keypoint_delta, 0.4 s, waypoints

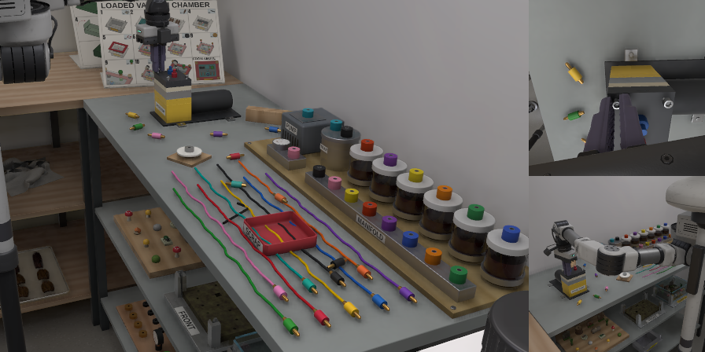R -276 537 1902, 0 100 0, 78 0 62, 8. Base. Camera 680, 2 41 91, 100 -5 0

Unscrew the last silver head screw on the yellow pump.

R499496500520500498482500502 B500500500
